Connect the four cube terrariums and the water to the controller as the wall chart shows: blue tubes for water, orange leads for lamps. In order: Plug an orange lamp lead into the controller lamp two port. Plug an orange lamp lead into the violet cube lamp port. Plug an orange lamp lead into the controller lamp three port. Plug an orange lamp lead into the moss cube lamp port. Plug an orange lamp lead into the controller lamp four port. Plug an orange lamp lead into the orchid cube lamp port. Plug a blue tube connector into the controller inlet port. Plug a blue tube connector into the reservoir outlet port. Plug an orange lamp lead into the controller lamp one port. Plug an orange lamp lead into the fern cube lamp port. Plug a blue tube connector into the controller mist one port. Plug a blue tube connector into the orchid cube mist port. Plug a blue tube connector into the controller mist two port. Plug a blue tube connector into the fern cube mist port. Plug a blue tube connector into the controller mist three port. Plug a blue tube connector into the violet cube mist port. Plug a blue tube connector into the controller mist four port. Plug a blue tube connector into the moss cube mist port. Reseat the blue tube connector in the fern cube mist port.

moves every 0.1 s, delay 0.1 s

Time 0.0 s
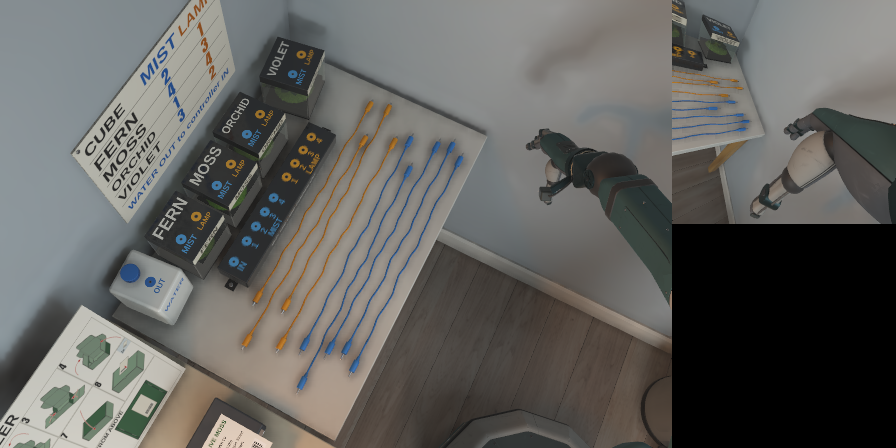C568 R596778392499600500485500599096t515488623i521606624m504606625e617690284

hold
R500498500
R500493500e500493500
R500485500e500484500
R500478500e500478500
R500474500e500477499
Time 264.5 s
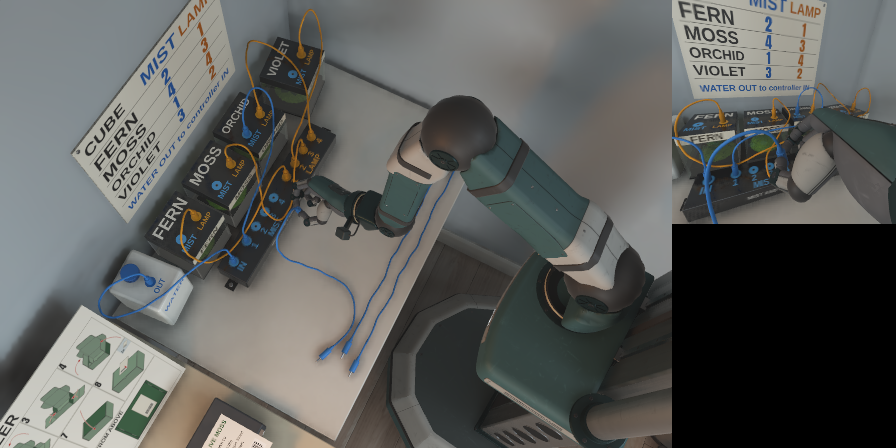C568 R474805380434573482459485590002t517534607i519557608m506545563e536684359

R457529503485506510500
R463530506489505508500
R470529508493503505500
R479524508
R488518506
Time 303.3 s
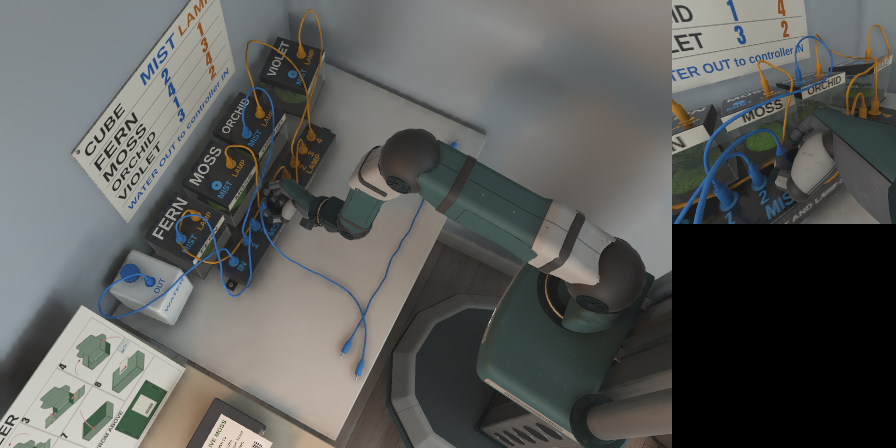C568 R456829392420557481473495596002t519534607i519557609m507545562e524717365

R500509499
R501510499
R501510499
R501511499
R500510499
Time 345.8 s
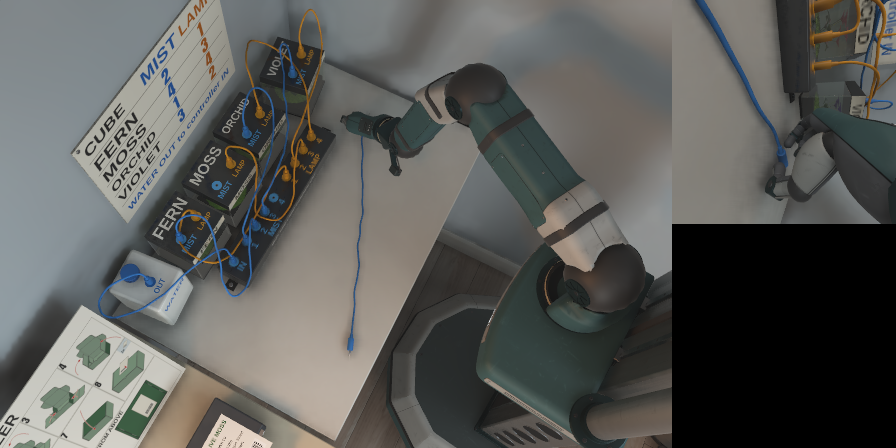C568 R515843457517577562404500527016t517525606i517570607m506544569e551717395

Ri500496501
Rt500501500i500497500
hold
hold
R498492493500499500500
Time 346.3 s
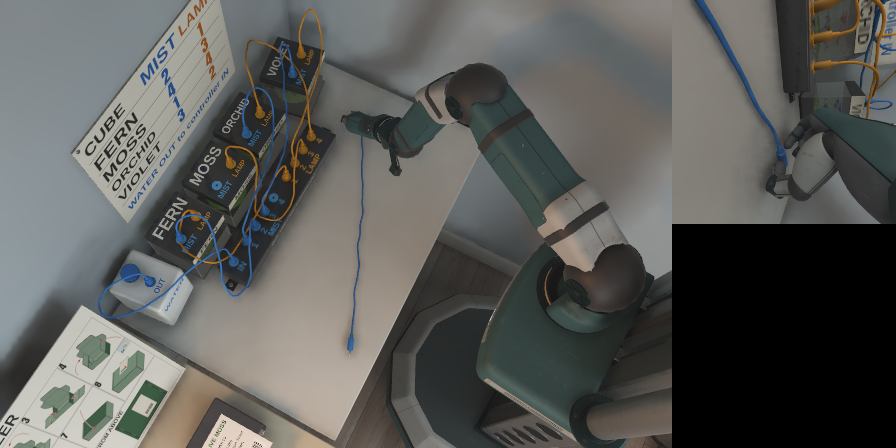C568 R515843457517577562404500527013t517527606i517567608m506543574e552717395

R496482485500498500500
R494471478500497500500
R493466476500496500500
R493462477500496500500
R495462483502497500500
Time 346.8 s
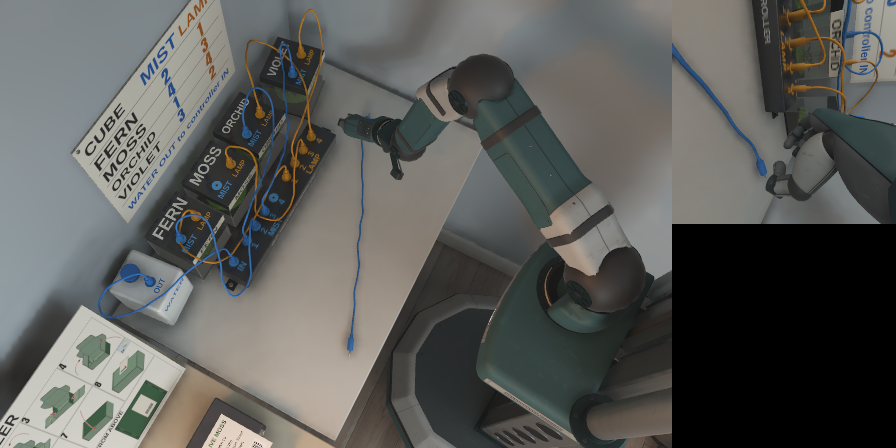C568 R513830448514577563402500522013t517527606i517567608m506543574e550705391

R501476503507497500500
R507494521511498500500
R507515524510499500500
R505527515506500500500
R502526506503500500500
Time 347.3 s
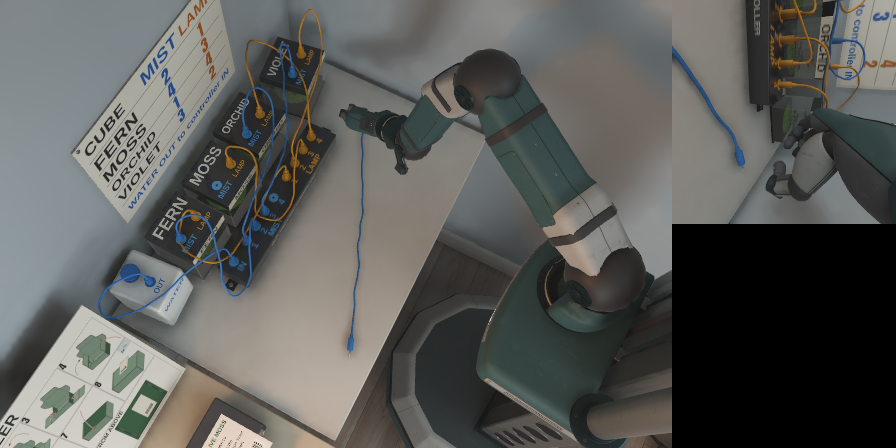C568 R514825453512568573402497518013t517527606i517567608m506543574e552701390

R501519502
R501511500
R500505500
hold
hold
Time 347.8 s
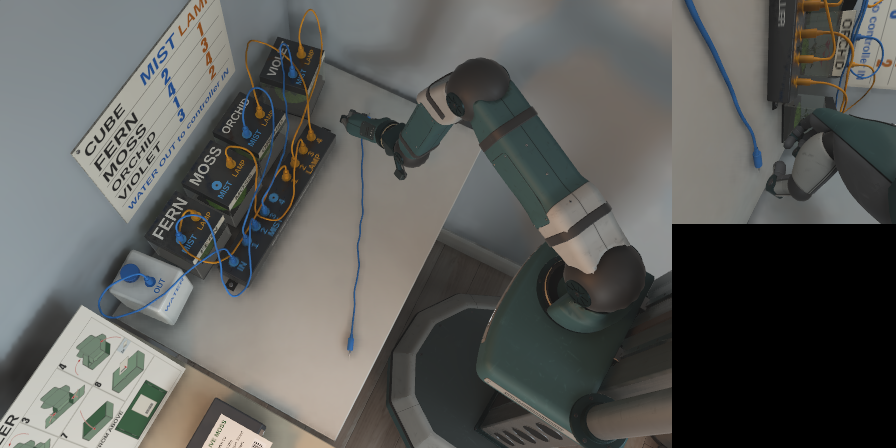C568 R514832454512567574402497518013t517527606i517567608m506543574e551710393

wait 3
R502504503
R503509506500501499500
R504514508
R503517508
R502517505501501500500
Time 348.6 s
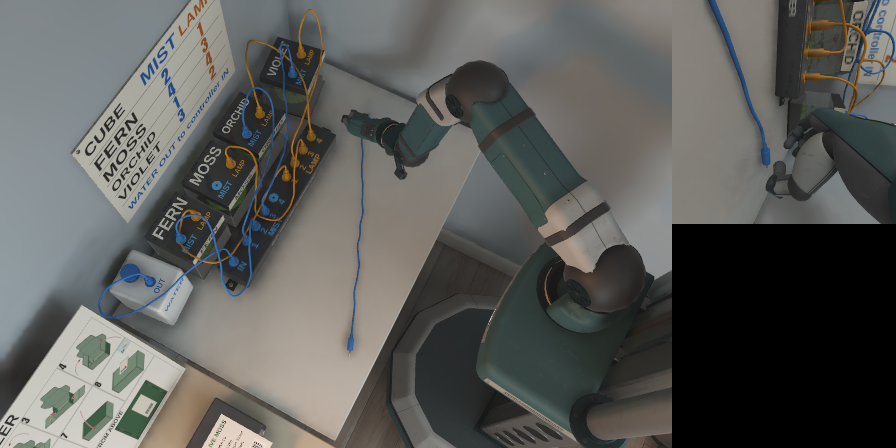C568 R515837456513566574402498520013t517527606i517567608m506543574e551714394

R501515502
R500511500500500500500
R500508500
hold
Rt501500500
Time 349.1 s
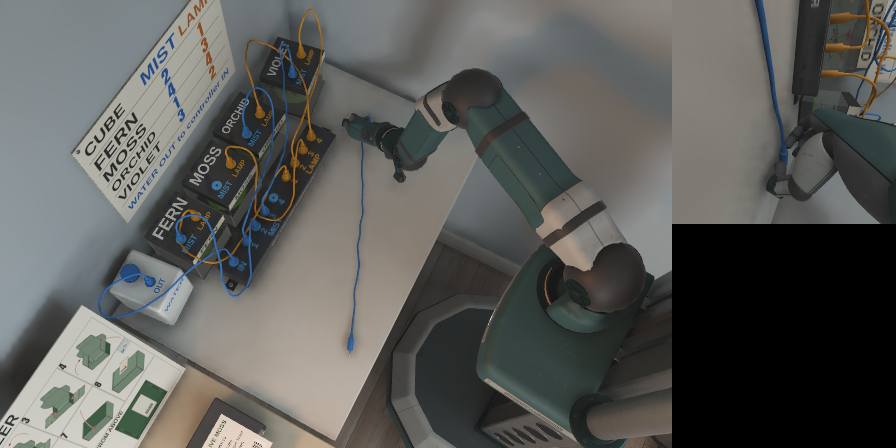C568 R516843457513566574402497520013t516528606i517567608m506543574e551721396

Ri500498499
Rt501502500i500496499m500500498
Rt501505499i501494498m500500497
Rt502510497i502490496m500500497
Rt503515494i503487494m500500497
Ri502489495m500500497
Rt502511496i501490496m500500497
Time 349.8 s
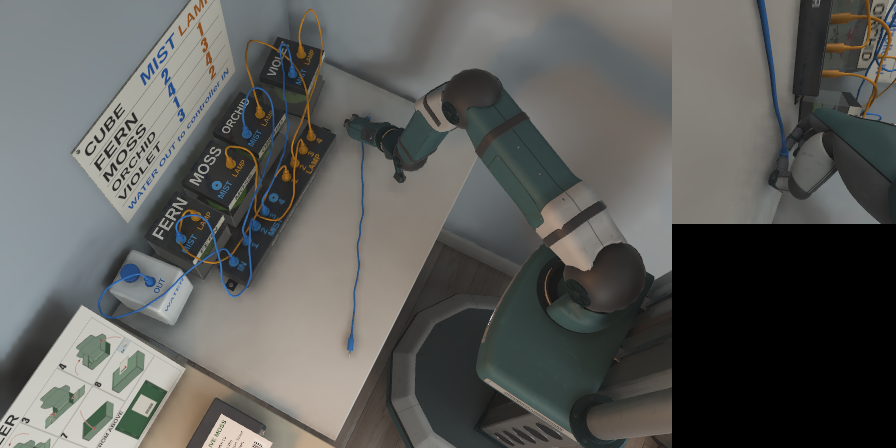C568 R516843457513566574402497520002t517534604i519559605m506543570e551721396

Rt502511495i501489495m500500497
Rt502512495i502488495m500500497
R500499500t502513494i502487494m500500497
R500489500
R499475499500500501500m500501498
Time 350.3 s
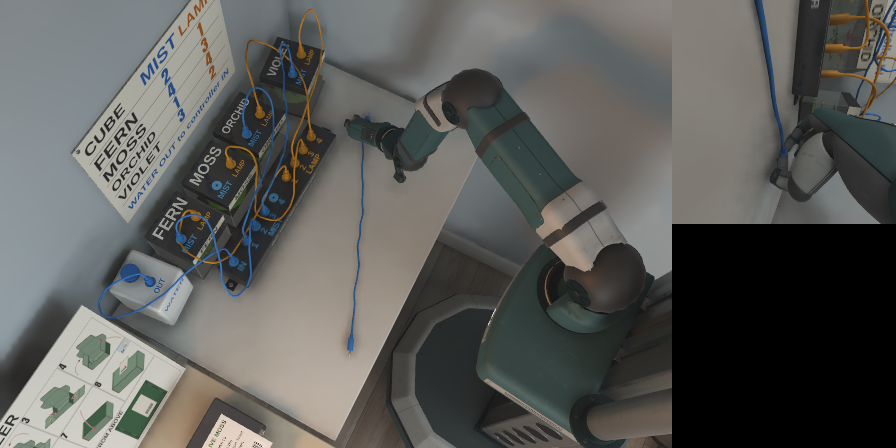C568 R516843457513566574402498520001t517535606i518559607m506544566e551720396

R498460495497502504500t502509495i502492496m500501498
R496453489494505508500t501506497i501494498
R494455483491507513500t501508496i501493497m500501499
R492459478488509516500t501509495i501491496
R492463476487510517500t501511494i502490494
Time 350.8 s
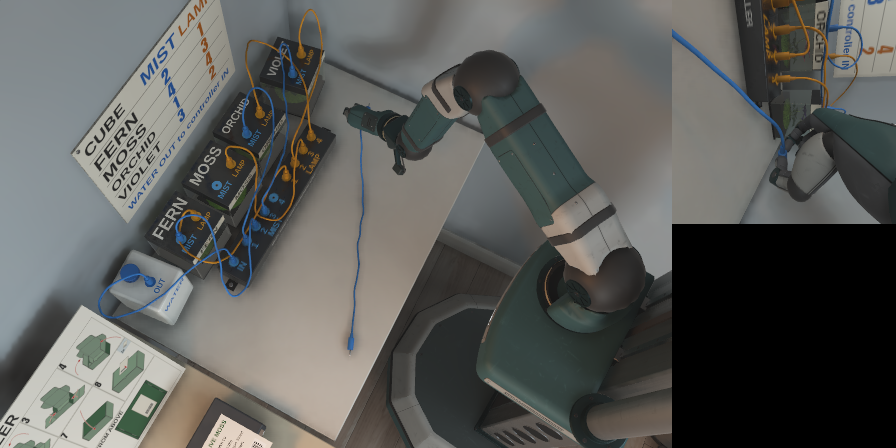C568 R514824452510573568404489526002t517534606i519558607m507545563e552701391

R491465476487511517500t501512493i502489493
R489468474486510518500t502514492i503487492
R487473471486510517500
R483479468485509517500t502516491i503486492
R480484466485508517500
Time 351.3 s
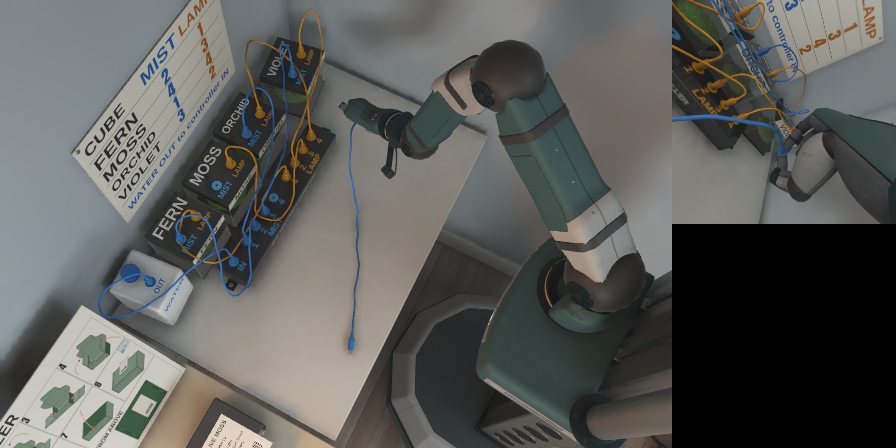C568 R508807438495588546418470548002t517534606i518558607m506545563e554684381

R478488464485507517500
R477490462484507516500
R477490462483507516500
R476490462483507516500
R476492462483507515500
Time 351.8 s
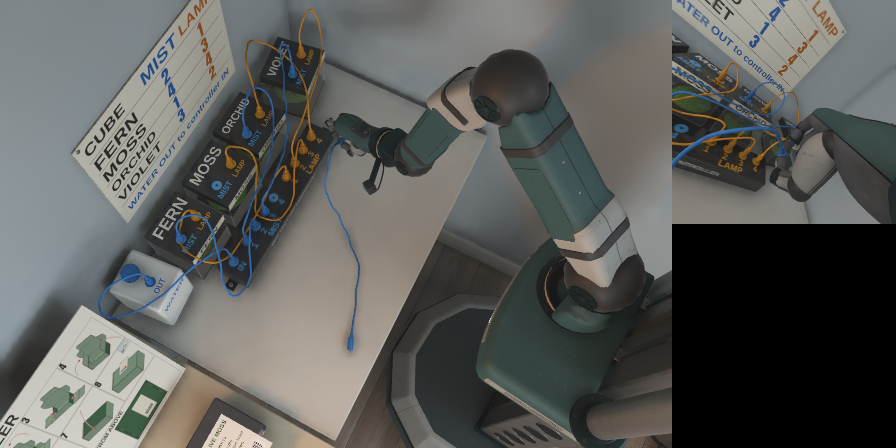C568 R497800418473594521436465569002t517535606i518558607m506545563e551676371

R475494465482507515500
R474502470482508514500
R472510477482508514500
R470520486482509513500
R469527493482510512500
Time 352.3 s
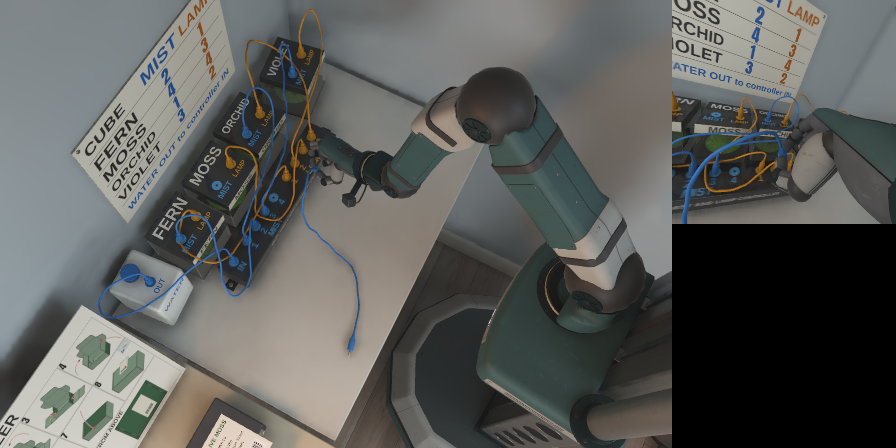C568 R484799400450586497455477586002t517535606i518558607m506545563e545677365

R468533496482510512500
R468535499484510511500
R470535503488507508500
R475532506493504505500
R482525507497502502500
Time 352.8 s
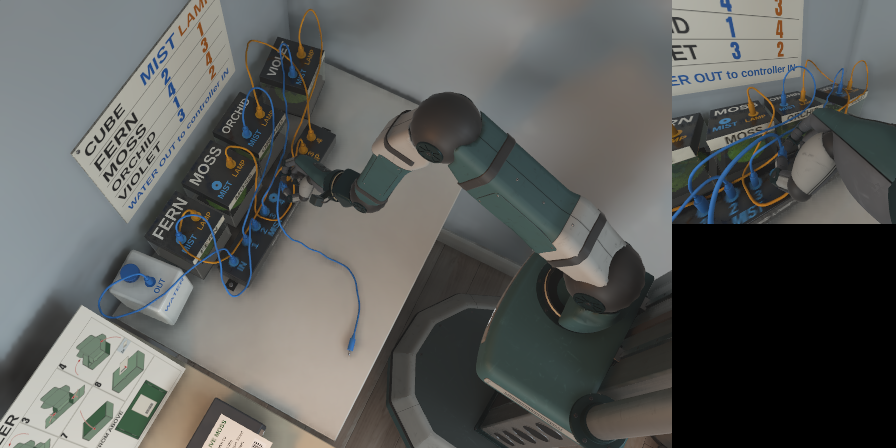C568 R466815398433572482472498596002t517535606i518558607m506545563e533696367

R489517507
R495509505
R498504503t502514492i503487493
Rt502510495i502491496m500500499
Rt501508496i501493497
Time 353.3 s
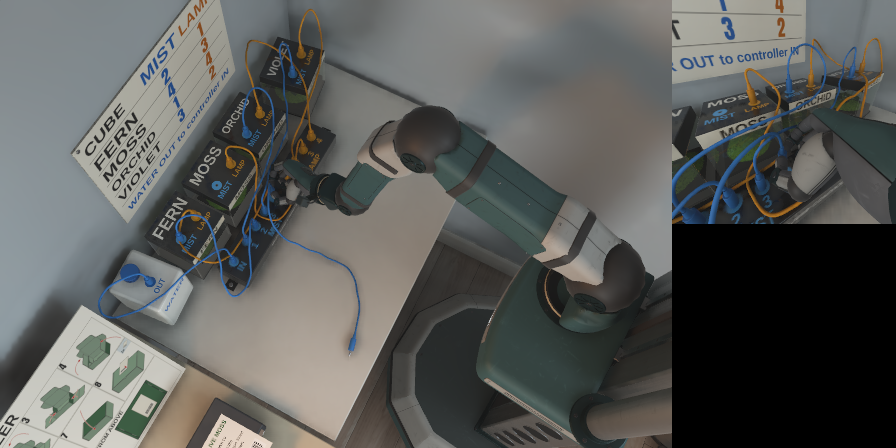C568 R460824400431570481474500597002t517535606i518558608m506545563e529705368

hold
hold
Rm500500501
hold
hold
R500505501504498501500
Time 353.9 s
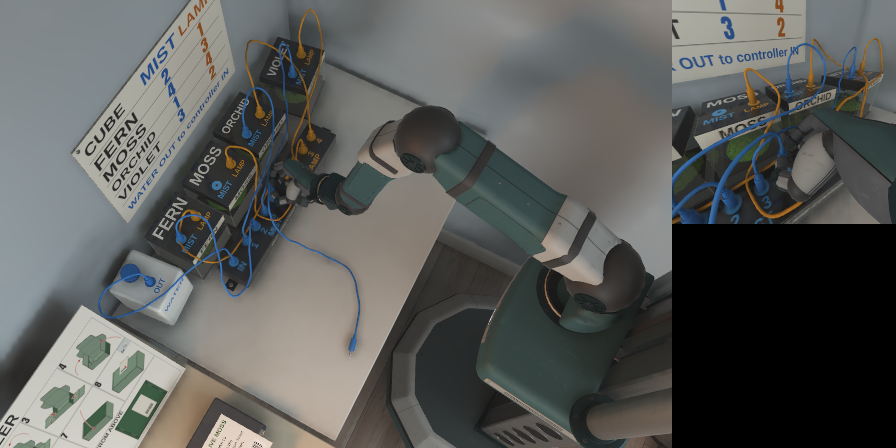C568 R460824400432570481474500597002t517534607i518558608m506545562e529705368

R500508502507497501500
R500508501
R501506500
R500505500
R500504500
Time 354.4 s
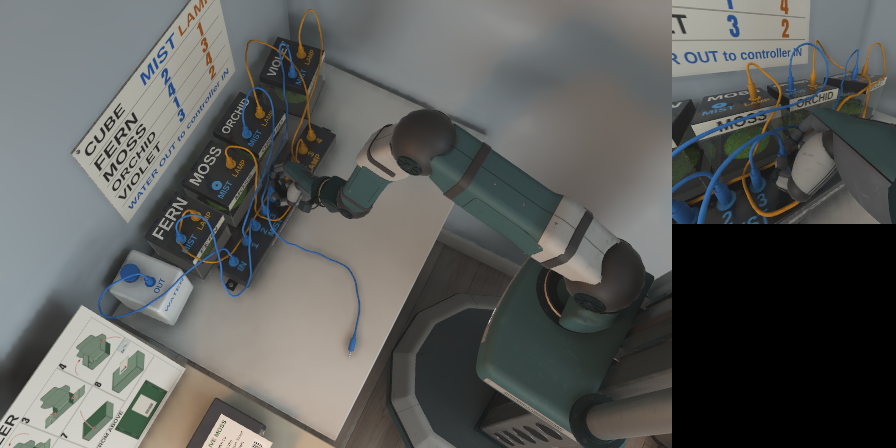C568 R460827401431571484471494596002t517534607i518558608m506545563e528709369

R500505500t501509496i501492496
R500505500t501510495i502491495
Rt501512494i502489494
Rt501514493i502488493
Rt502515492i503487492
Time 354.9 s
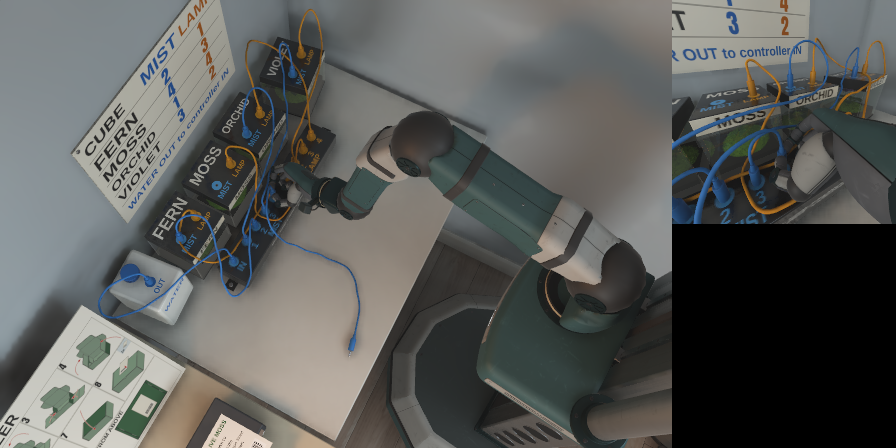C568 R460828401431571484471493596002t518534606i518558608m506545563e528710369

R500503500500500500500t501517491i503485491
hold
hold
Rt501517491
hold
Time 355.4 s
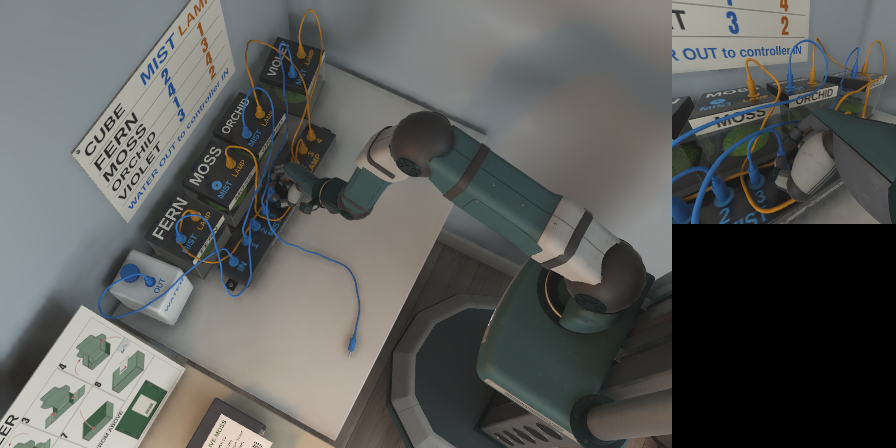C568 R461828401431571484471493596002t518534606i519558608m506545563e528711369

hold
R499501500
hold
hold
R499504500t501518490i502484490
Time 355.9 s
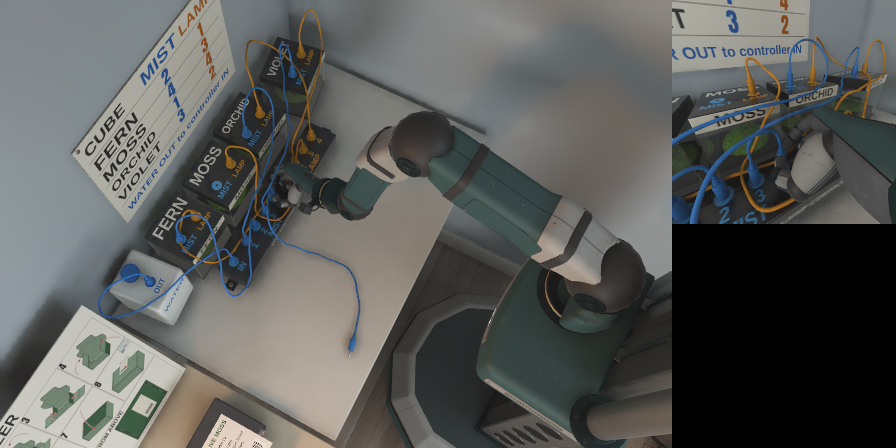C568 R461828401431571484471493596002t518534607i519558608m506545563e528711369

R499506500t502519489i503483489
R499507500
R499509500
R500510499
R500510499
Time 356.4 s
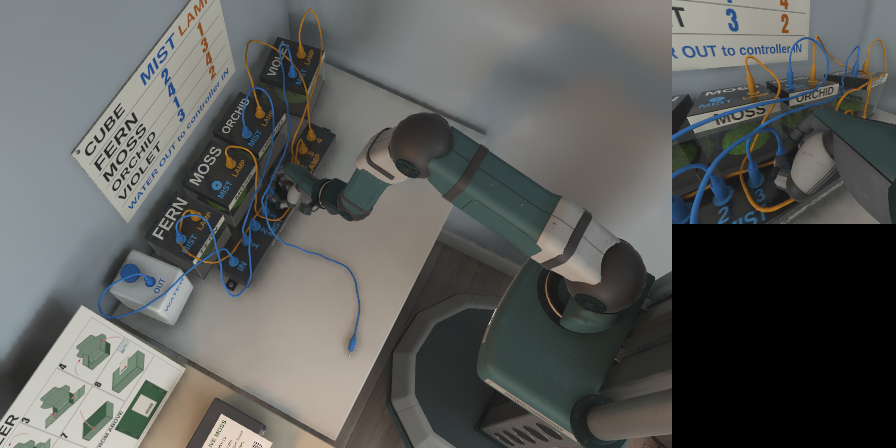C568 R460829401431571484471493595002t520534607i518557608m507545563e528712370

R500510499
R500510499
R500510499
R500510499
hold
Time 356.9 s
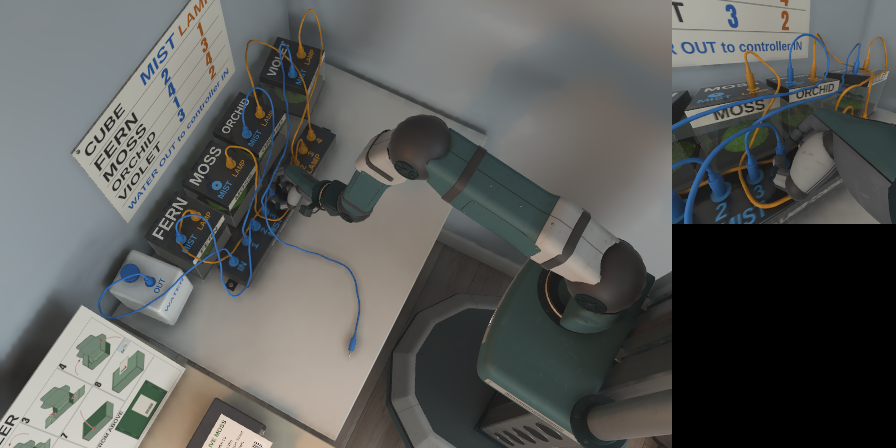C568 R460831401431571484471493595002t521534607i518557608m507545563e527714370

hold
hold
hold
hold
hold
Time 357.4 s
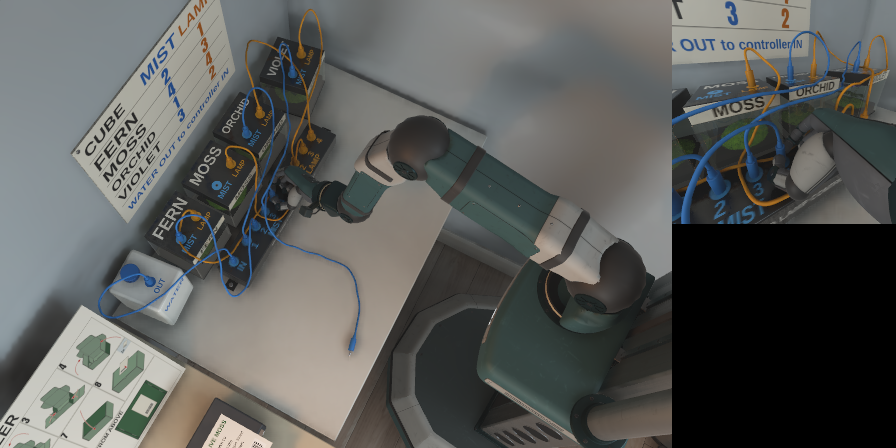C568 R460832401431571484471493595002t521534607i518557607m507545563e527715370

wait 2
R500506499
R500507499
hold
R500508499
hold
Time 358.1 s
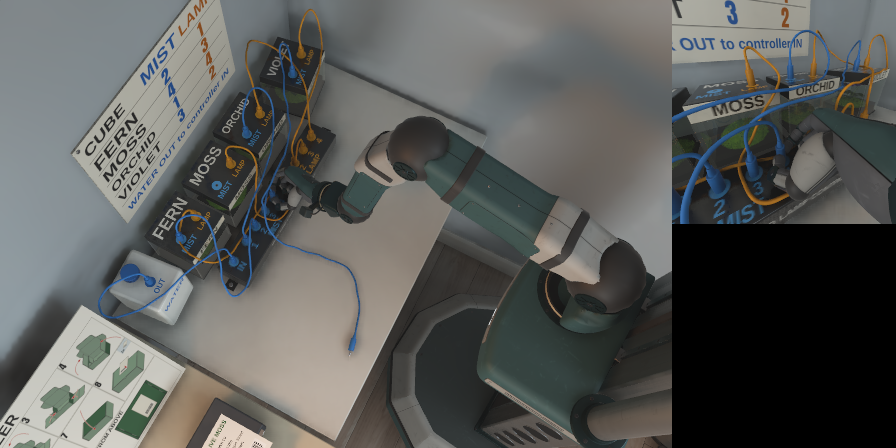C568 R460832401431571484471493595002t521534607i518557607m507545563e527715370

hold
hold
R500501499t499517490i503486491m500500501
R500497499t498508495i501495496m500499505
R500497499t497496499i499507499m500499506
R500497499t497492500i499511500m500498508
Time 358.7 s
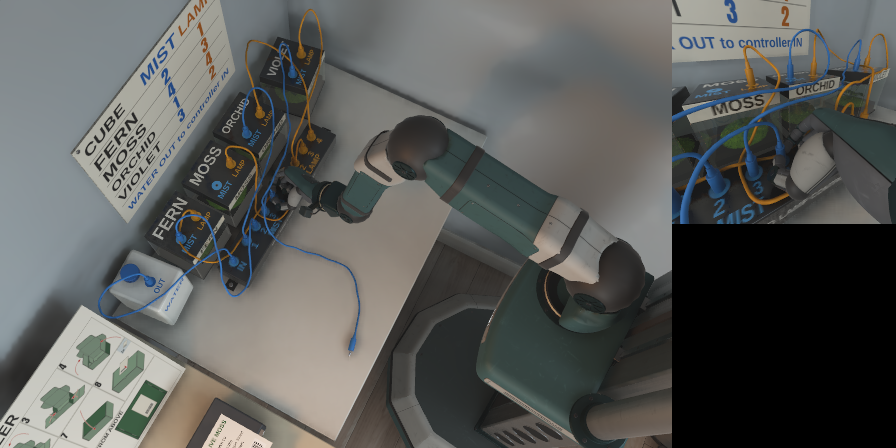C568 R461833401432571484471493595002t520534607i518557608m506545564e527714370

Rt498492500i499511501m500499507
R500499500500500500500t499493501i499509501m500500507
Rt500497500i499506500m500501503
Rt500499500
R500500500i499502500
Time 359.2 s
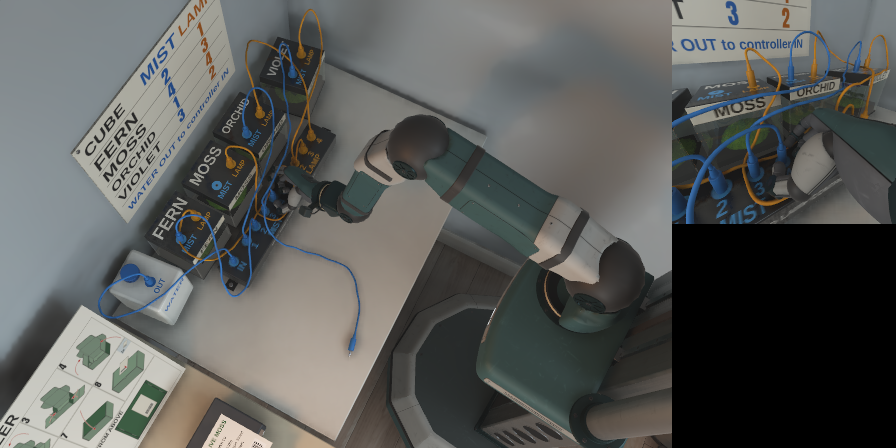C568 R460832400432571484471493595016t517526607i517570608m507544575e527714370

hold
Ri499500500
Ri500499500
R502498501t500502500i500496500
R510490503500501500500t500503499i500497499m500500499
R519480505500503500500t500501500i500497500m500499500
R530471506500504500500t500503499i501496499m500500499
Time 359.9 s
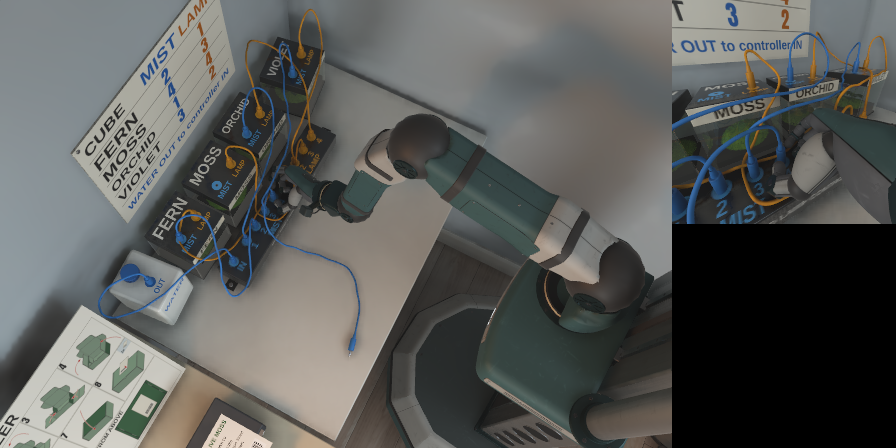C568 R462830401431571484471493596014t517527606i517568607m507544574e528712370

R536465505500505500500t500500501i500499501m499500500
R539463501500505500500t500502499i500497499m500500499
R538465494500504500500t500498501i500501501m500500501
R533471478500500498500
R527478464500496496500m500500501
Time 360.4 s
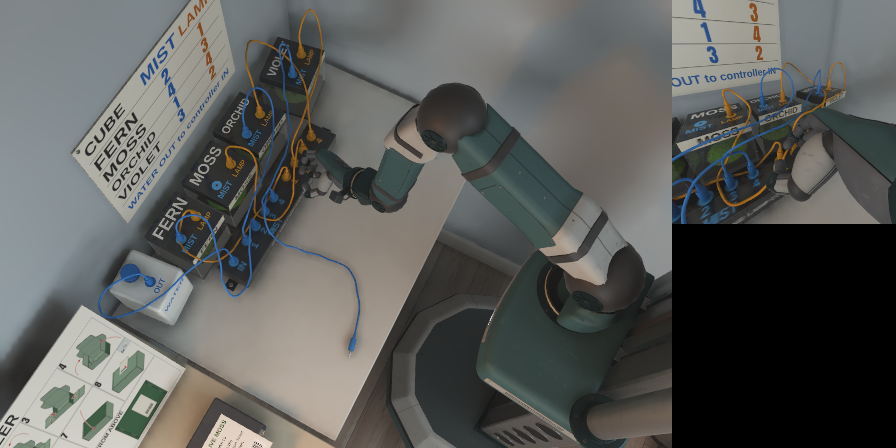C568 R479813402430571490478493597010t517529606i518565607m506543574e537693371

R521484454501492495500t500499500
R517487449501490495500
R515490448501489495500
R514493447501488494500
R514498447501487494500
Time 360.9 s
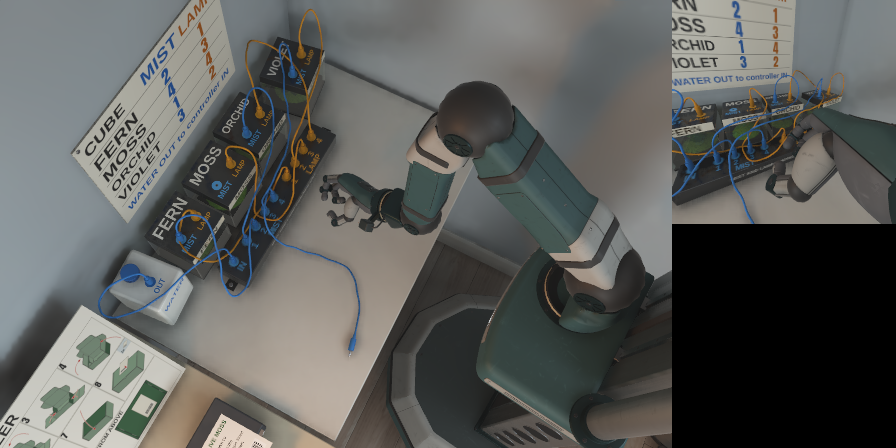C568 R492804380438577483466493594012t517527606i518566608m506544574e540680361

R513504447502486494500
R508512450502486495500
R503519452501485495500
R502523452502485495500
R505525452502484495500
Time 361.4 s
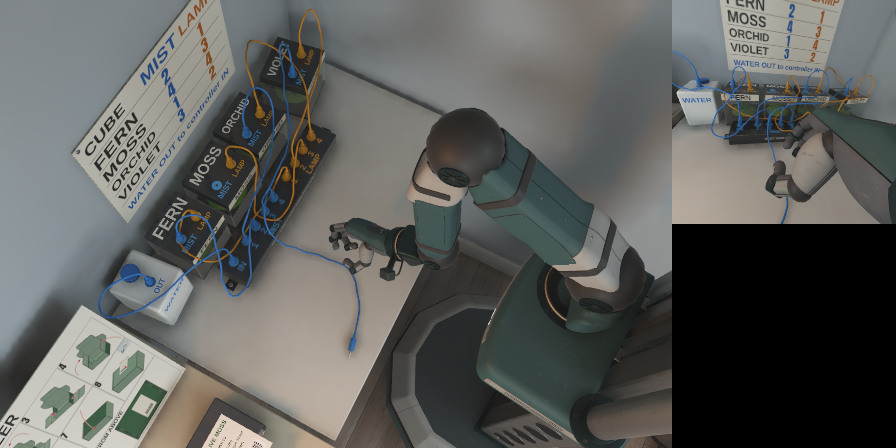C568 R499808354452583472443495582012t517527606i518566608m506544574e535680350

R511527453502485495500
R515530456502485496500
R518534464502488497500
R517536475501492498500
R511530487
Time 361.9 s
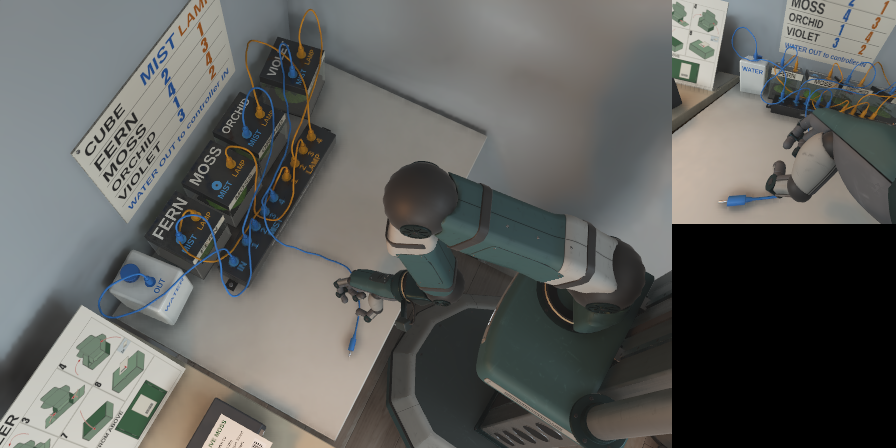C568 R506823332467588466424496565012t517527606i518566608m506544574e522695338

R504521495
R501512498
R500506499500500499500
R500502500
hold
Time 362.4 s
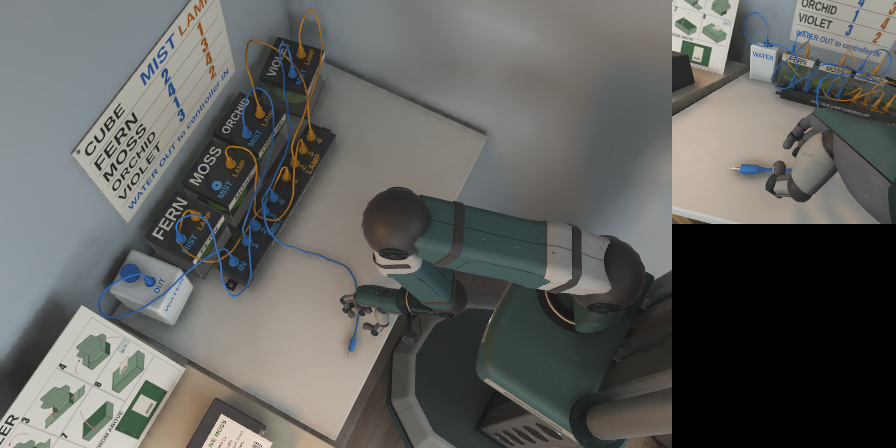C568 R509834329469588465422497562012t517527606i518566608m506544574e517708336

hold
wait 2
R499502496499499501500
R497505491
R496507486498498502500
R495508484497498503500
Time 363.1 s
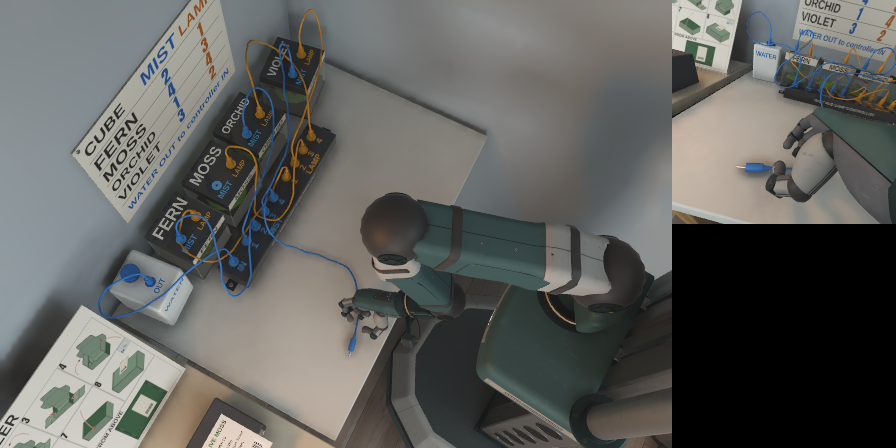C568 R508835326469587463421497561012t517527606i518566608m506544574e517709334

R495511484497498502500
R496514487497498502500
R498515491
R499514496
R499511499
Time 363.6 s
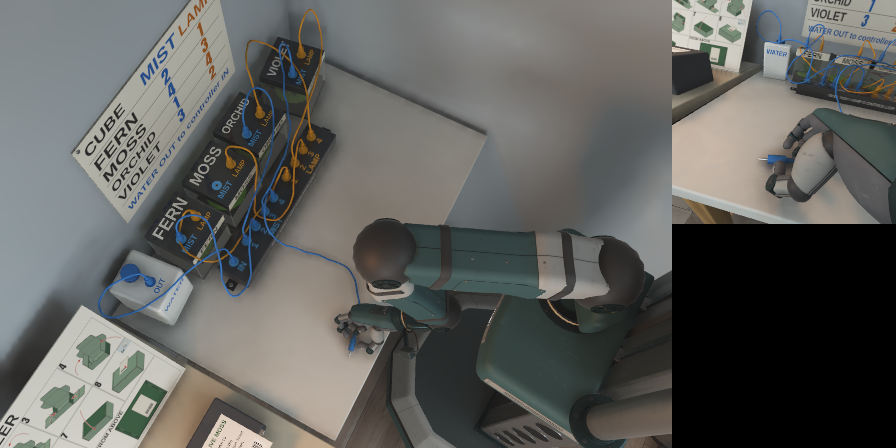C568 R507841319467585458419497559012t517527606i518566608m506544574e514717328

R500507500
R500503500
R500502500
hold
hold
